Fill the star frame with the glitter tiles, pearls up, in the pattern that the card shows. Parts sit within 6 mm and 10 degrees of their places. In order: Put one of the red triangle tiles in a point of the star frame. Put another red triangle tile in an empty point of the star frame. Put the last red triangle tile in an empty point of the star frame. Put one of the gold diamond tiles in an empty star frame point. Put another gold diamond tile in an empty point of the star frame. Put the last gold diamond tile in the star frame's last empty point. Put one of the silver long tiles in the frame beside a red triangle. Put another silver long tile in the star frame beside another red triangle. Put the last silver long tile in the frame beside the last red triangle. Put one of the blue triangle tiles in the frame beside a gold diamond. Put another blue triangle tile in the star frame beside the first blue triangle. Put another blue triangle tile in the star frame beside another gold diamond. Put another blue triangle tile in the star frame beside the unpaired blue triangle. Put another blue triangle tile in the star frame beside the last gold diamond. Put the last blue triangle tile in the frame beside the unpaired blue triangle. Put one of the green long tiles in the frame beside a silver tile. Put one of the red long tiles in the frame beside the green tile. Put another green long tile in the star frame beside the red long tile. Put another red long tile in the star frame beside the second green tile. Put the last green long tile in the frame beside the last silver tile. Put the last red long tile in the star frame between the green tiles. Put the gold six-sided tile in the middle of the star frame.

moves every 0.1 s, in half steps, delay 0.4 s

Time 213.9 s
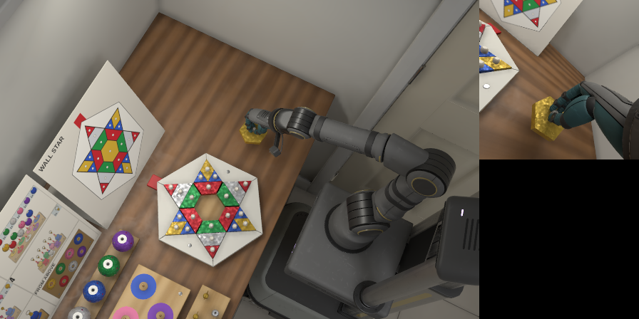C568 R542845401499600502423498564003t513531605i520545606m505548605e632776352

R429508372498490502500
R436510385498490502500
R445510405500492502500
R464508433500494502500
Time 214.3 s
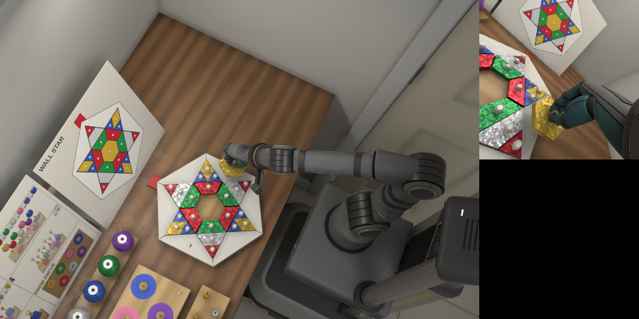C568 R529845376498600502420497559003t513531605i520545606m505548605e627775349

R477506459
R490504483
hold
hold
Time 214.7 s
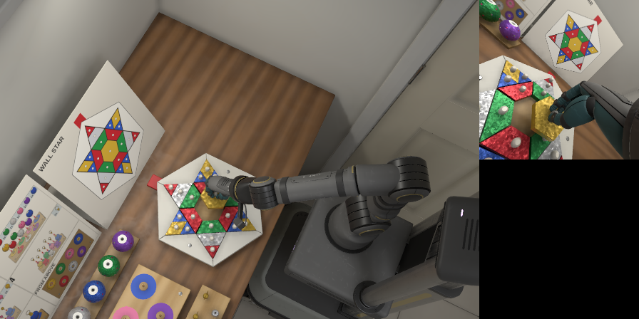C568 R518847356497600502417497555003t513531605i520545606m505548605e617774347

hold
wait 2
R500500504
hold
hold
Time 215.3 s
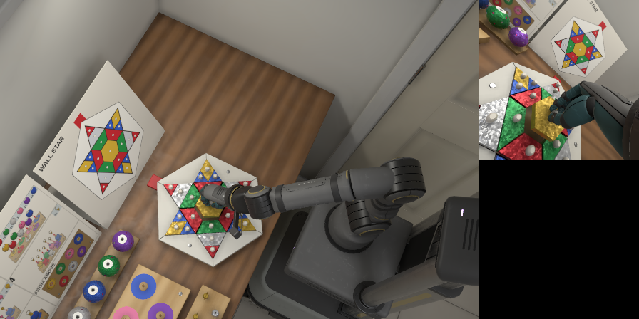C568 R516848352497600502416496554003t513531605i520545606m505548605e614774346

hold
R500506502498498500500
R500514502498496502500
R500522502
R500526502
R500526500
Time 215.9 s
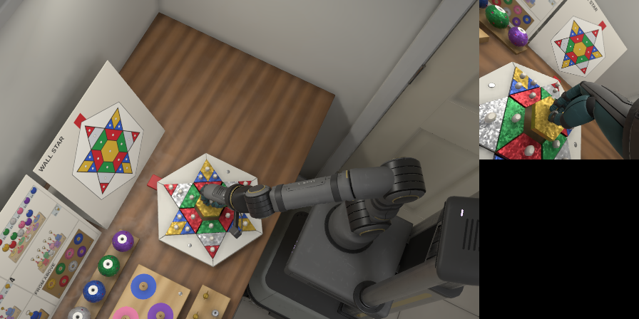C568 R516848352497600501416496554003t513531605i520545606m505548605e614774346

R500524502
R500518502
R500514502498502500500
R500510500498504500500
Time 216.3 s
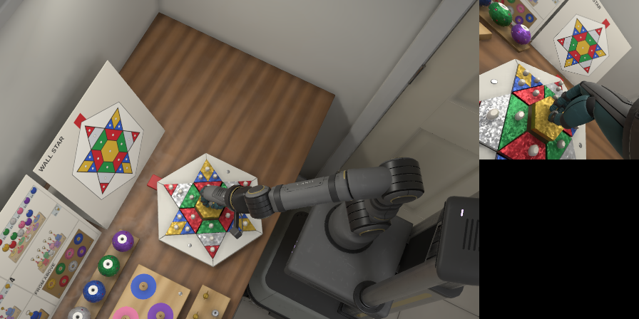C568 R516852352496600501415496553003t513531605i520545606m505548605e613774346

R500508502500506500500
R500506502
hold
R500502502500502500500
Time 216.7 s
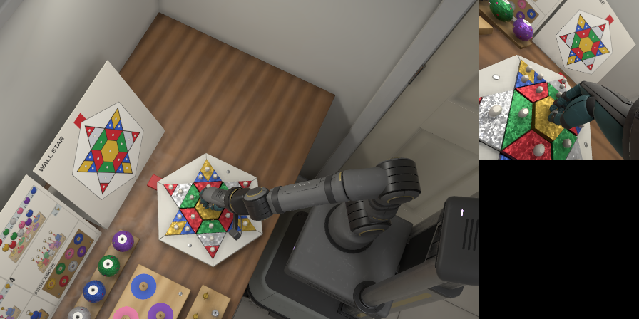C568 R516855352496600500415497553003t513531605i520545606m505548605e612774346

R500500502
hold
hold
Rt500505498i500497499m500497499
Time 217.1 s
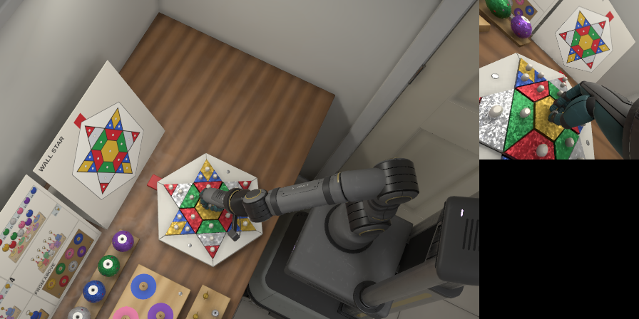C568 R516856352496600500417496555003t513531605i520545606m505548605e611774346

Rt501500500i500499500m500499500
Rt500499500i500501500m500501500
Rt500498500i500502500m500502500
Rt500498500i500503500m500503500
R500498502t500497500i500503500m500503500
R500494502t500493500i499511500m500508500
R500486502t500493500i500510500
R500478500m500504500
